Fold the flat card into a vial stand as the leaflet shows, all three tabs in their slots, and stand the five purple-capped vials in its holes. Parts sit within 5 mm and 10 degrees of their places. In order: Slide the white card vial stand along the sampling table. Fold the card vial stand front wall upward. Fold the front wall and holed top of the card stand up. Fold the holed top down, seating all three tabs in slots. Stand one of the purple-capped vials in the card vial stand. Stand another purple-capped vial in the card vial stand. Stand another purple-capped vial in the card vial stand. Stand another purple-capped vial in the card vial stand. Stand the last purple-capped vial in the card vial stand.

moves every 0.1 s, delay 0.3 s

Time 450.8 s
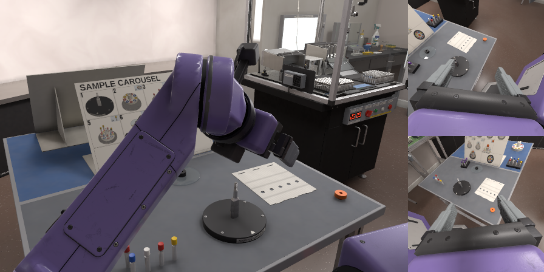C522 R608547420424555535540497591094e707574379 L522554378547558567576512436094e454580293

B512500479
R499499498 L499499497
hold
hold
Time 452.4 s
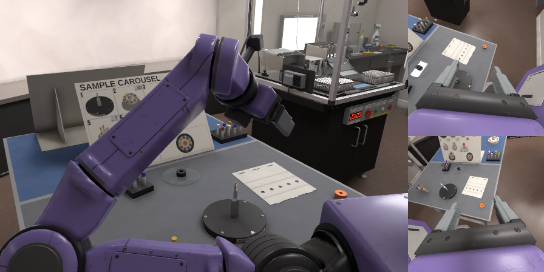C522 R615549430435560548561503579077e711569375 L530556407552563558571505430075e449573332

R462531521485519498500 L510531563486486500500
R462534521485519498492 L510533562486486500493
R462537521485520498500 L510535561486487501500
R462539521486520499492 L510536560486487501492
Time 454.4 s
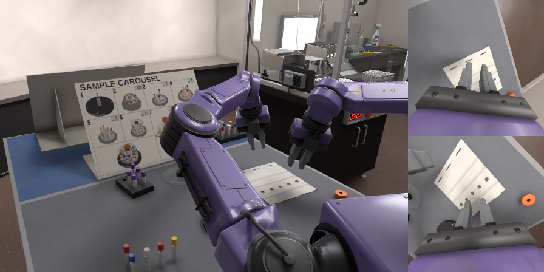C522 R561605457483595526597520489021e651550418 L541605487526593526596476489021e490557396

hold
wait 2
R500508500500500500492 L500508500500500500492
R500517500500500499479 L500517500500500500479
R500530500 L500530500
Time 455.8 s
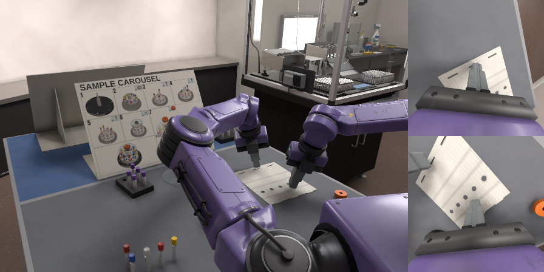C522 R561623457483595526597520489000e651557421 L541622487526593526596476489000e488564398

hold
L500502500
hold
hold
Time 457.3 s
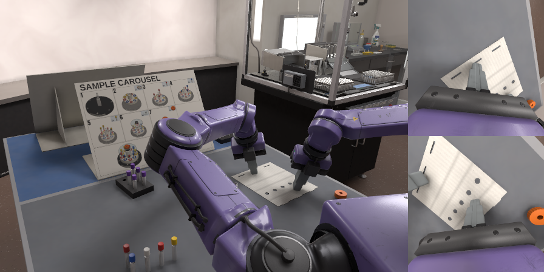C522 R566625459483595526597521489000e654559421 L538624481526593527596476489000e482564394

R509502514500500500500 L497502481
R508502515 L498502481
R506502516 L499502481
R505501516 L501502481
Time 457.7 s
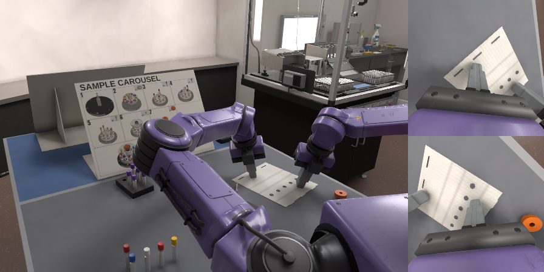C522 R569625463483595527597521489000e657559421 L537624475526593527596476489000e477563391

R504502516 L502502482
R503501516 L503502482
R501502516 L503502482
R499502516 L504502481
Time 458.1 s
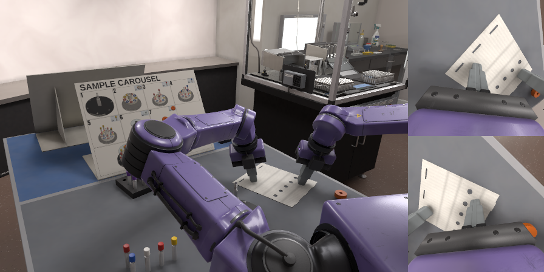C522 R571625467483595526597521489000e657560421 L536624469526593527596476489000e474562387

R498502516 L505502481
R497502516 L507501482
R495501515 L508502483
R494502515 L509502484
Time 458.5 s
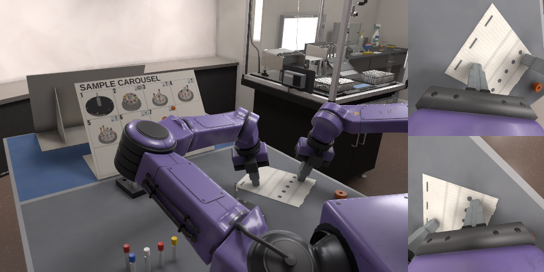C522 R572625472483595526597521489000e656561422 L537624464526593527596476489000e471561384

R493502514 L508502485
R494502511 L507501488
R496501508 L506501491
R497496505 L504496495
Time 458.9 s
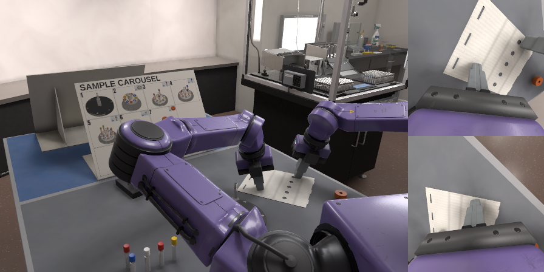C522 R570625476483595526597520489000e653562423 L540624458526593527596476489000e470560382

R499488502500500500510 L503490498500500500510
R505479497499500498508 L506482504500500498507
R513472489498500495506 L511476508500500496504
R524471479496499492500 L521475515500499492500
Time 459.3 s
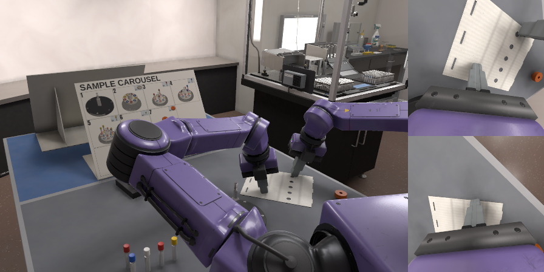C522 R569625479483595526597520489000e650563423 L542624455526593526596476489000e469559381

R531473473494499489514 L530477522501499488508
R531478473493499489500 L537479528501499486500
R527482477494500490500 L538480529501499485503
R517489485496500493500 L534483525501499487500
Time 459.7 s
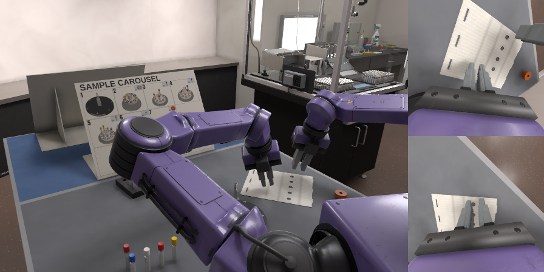C522 R573616476488596524598515489022e653556420 L546617458531591527595471489019e472558383

R509494492 L527487520501499489500
L517491513
R501499498499500499500
L503498503
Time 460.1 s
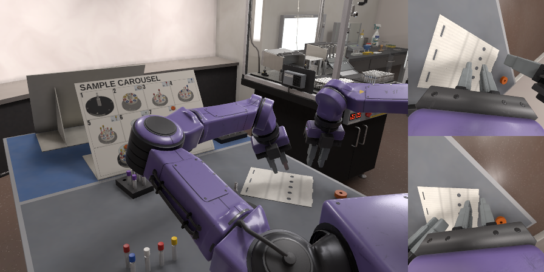C522 R581611470497598519599505489022e655552418 L556612466542586528591459490022e476560388

hold
L501500500500500499500
hold
L500500500
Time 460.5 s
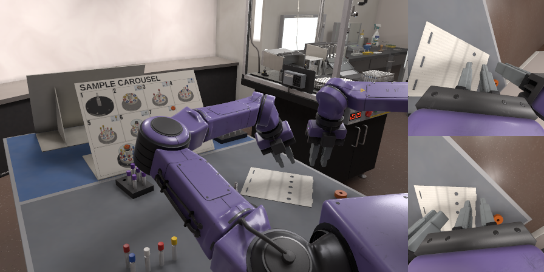C522 R582611469499598518599503489022e655551418 L560610469547583529588454490022e478561390

hold
hold
R501500497500503500494 L501499499500503500494
R501499493500507499485 L502498498500507500485
R502499487499513498500 L503498496501513500500
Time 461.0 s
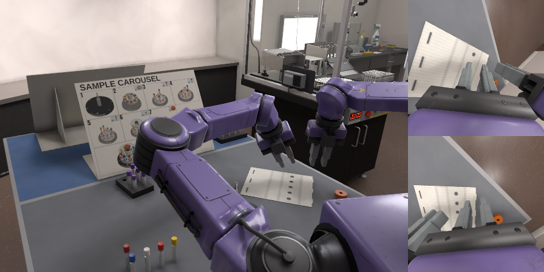C522 R582611469499598518599503489022e655551418 L560610469548583529588453490022e478562391

R501501484499516497495 L504501495501516500495
R501514485499515498500 L503515495500515500500
R500528489500511498500 L502530497500510500500
R500539494 L501541499
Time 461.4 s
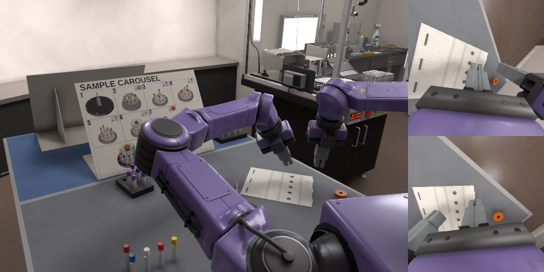C522 R582611466501598517598502480000e655550417 L560609468550583525587453482000e478562391

R499541498 L500542500500503500500
R499532499 L500534500
R498522500 L500523499
R498511500 L500513499
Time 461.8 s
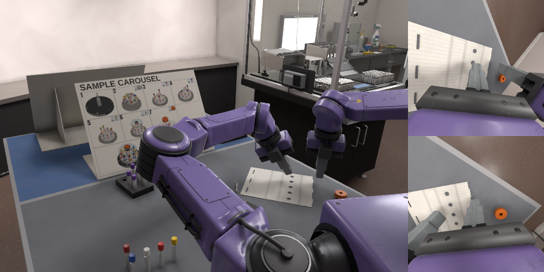C522 R582619463506598517595500469000e655552418 L561618468552583519584453473000e478567393

R497505501
R496502502
R495501502
R495501502
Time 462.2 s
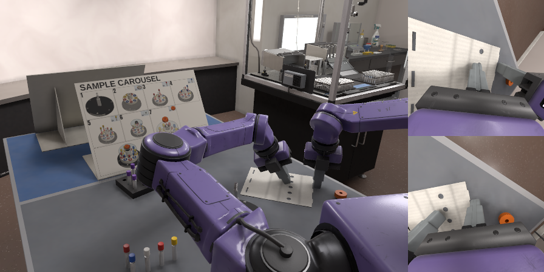C522 R582626463506598517595500469000e654555420 L561624468553583519584453471000e478570394

hold
hold
hold
R498499502
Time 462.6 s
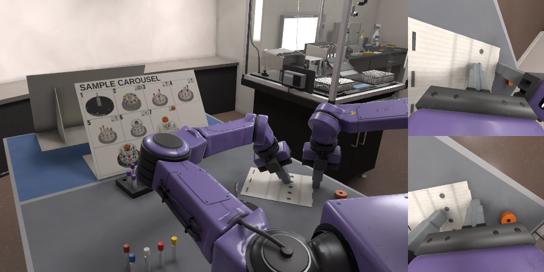C522 R581626463506598517595500469000e653556420 L561624468553583519584453471000e478570393

R498497502
R498493502
R497489502500500501500
R496487502501500503500
R495487503501500505500
R493488503502500507500
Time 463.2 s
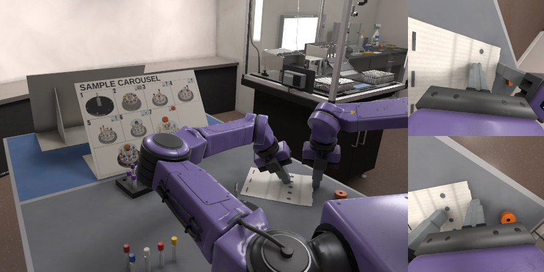C522 R581625463506598517595499469000e652555420 L561624468553583519584453471000e478570393

R492489504503500508500
R493492503503500507500
R496496502502500506500
R503502500502500505500
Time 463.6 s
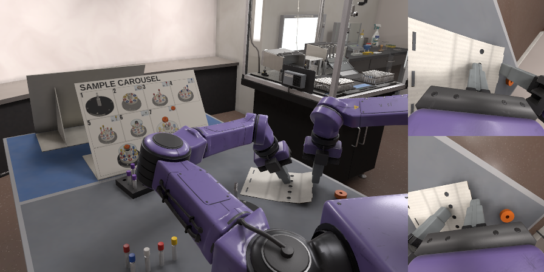C522 R580621463502598517595504469000e654554420 L561624468553583519584453471000e478570393

R509507498501500504500
R510512497501500503500
R508515498
R502515500
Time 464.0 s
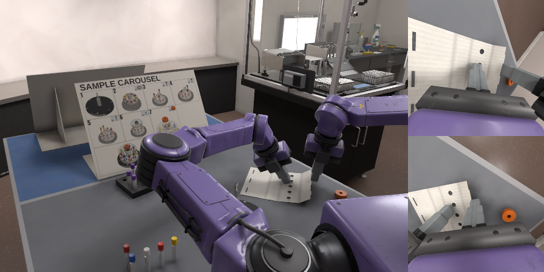C522 R579620463496598520594510469000e657555419 L561624468553583519584453471000e478570393

R496510502500500501500
R493504503502500505500
R493498503504500510500
R494495503505500513500
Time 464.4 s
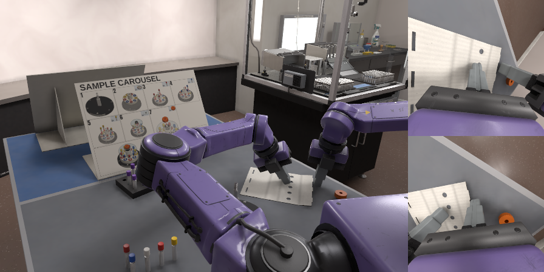C522 R582625463494598520594512469000e661557419 L561624467553583519584453471000e478570393

R493493503505500514500
R491492504504500513500
R489491505504500511500
R486491506503500509500
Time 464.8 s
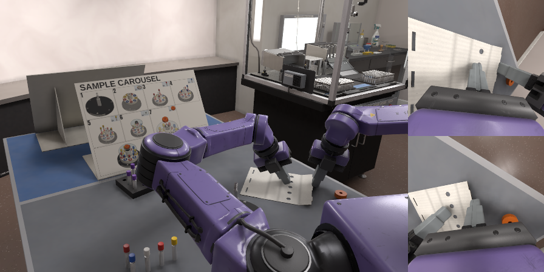C522 R580624463485596524592522469000e664559419 L561624468553583519584453471000e478570393

R483491507503500508500
R481494507
R481499508
R481503507
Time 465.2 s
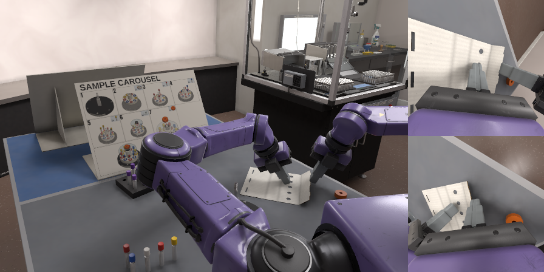C522 R578621464474593527589534470000e669562418 L561624467552583519584454471000e478570393

R482507507
R485508506
R489509505
R492509504
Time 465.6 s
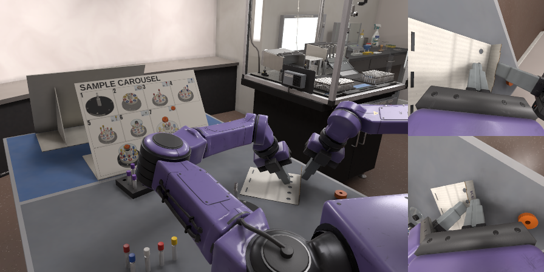C522 R572620466471591528588537471000e666562419 L561624467553583519584453471000e478570393

R495508503
hold
R500502501
R505498499
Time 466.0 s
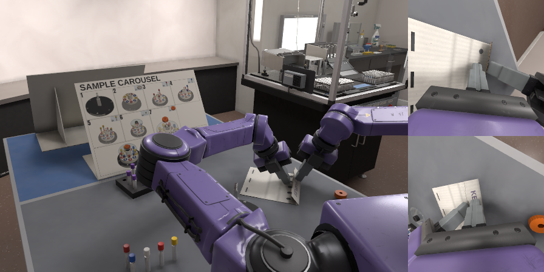C522 R568622467470591528588538471000e662563421 L561624467553583519584453471000e478570393

R510494497
R515493495
R519495494499500499500 L501505500
R520501494498500494500 L501497500
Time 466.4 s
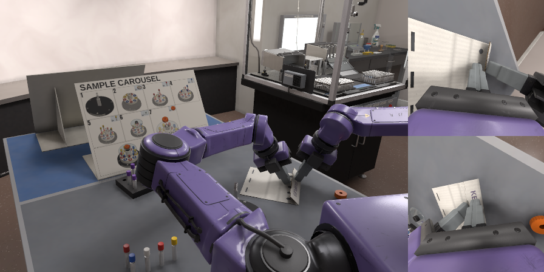C522 R569622467470591528588538471000e662563421 L561624467553583519584453471000e478570393

R519507495496500489500 L499490499
R513511496495500486500 L490488499
R507511497495500485500 L478490500
R503507498496500489500 L471497500
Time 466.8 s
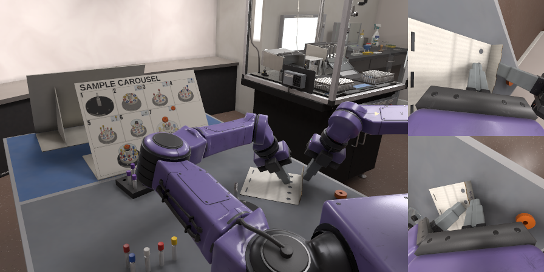C522 R575621465473592527589535470000e667562419 L561624467553583519584453472000e478570393

L470503500
L479505499
L488503499
hold
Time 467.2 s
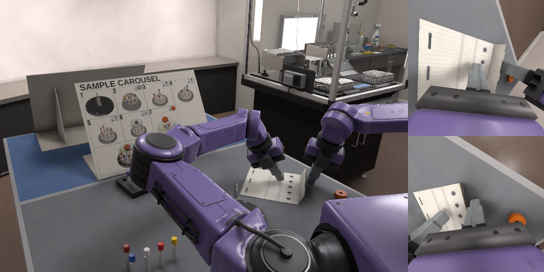C522 R577624465486596523593520469000e662559420 L555621467553583519584453472000e475569391

R500500500
hold
hold
hold
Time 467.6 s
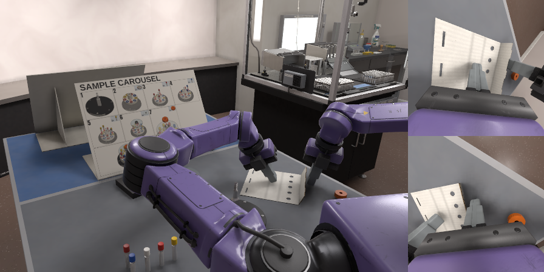C522 R577624464488597522593519469000e661559420 L551622467553583519584453472000e473570389

R496503501499500498500 L499505500500499500500
R491505503499499496500 L498509500
R488505503499499496500 L498511500
R488503504499499496500 L498509500
R491501503 L499507500
R493501503
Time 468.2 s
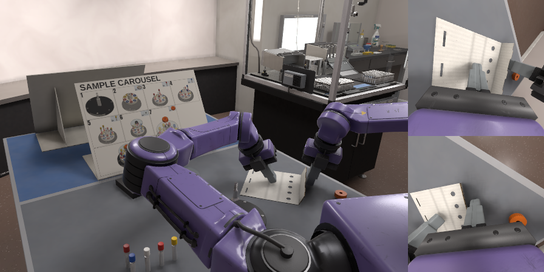C522 R576624465489597522593517469000e658559420 L550623467552583519584453472000e472571389

R495500503500500501500
R496498502
R496495502501500504500
R496491502502500505500
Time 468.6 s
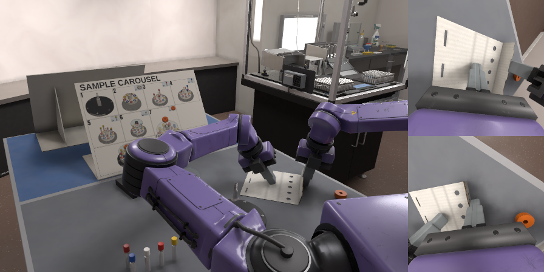C522 R573625466492597521594514470000e653559421 L550624467553583519584453472000e472571389

R494487502503500507500
R493484503503500508500
R490483504503500509500
R488483504503500510500
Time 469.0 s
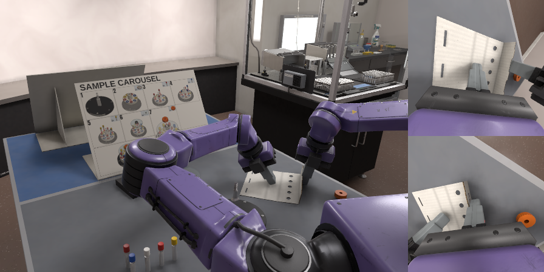C522 R573624466490597521594516469000e654559421 L550624467553583520584453472000e472571389

R486485505503500509500
R484486505503500508500
R484489506502500506500
R484492506502500505500
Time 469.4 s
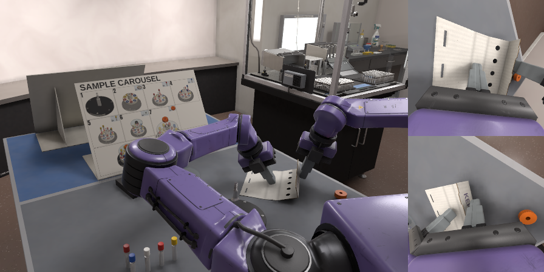C522 R571619466482595524592525470000e657559421 L550624467553583520584453472000e472571389

R488495504
hold
R501502500
R508505497499499499500
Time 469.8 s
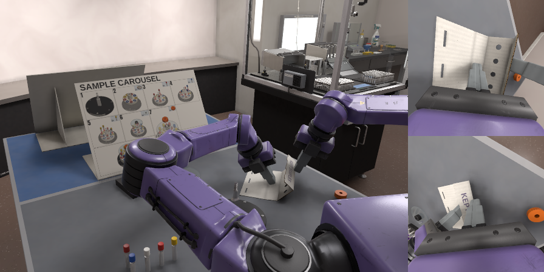C522 R566614468475593527590533470000e657559421 L550624467553583520584453472000e472571389

R515510495499499498500
R518513494 L500505499
R517515494 L500498499500500501500
R515515495500500501500 L498490500500500502500
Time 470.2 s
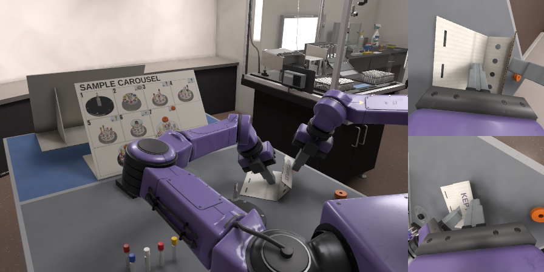C522 R566614468474593527590533471000e657559421 L550624467553583520584453472000e472571389

R510515497 L488488506501500505500
R505514497501500502500 L476489512503500508500
R502510498501500502500 L467497516504500510500
L465504516503500510500
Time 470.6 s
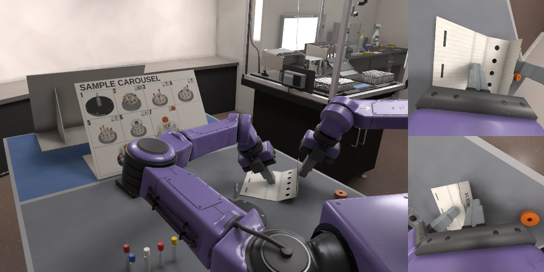C522 R572619466475593526590532471000e662560420 L550624467552583519584454472000e472571388

L473506512502500507500
hold
hold
hold
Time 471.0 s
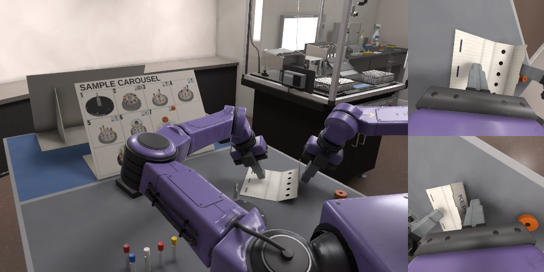C522 R573622466473593527590534471000e665562420 L541622471544587522588462471000e472568388

hold
hold
hold
R496503502 L499503500500499500500
R493505504500499500500 L499506499
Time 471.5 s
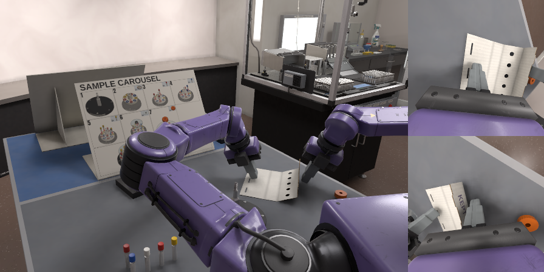C522 R573622466473592527589534471000e665562420 L537623472541588523589466471000e472568388

R492504504 L498510499
R494501502 L499511500500499500500
R494495502
R493491503 L499508500
R490491504
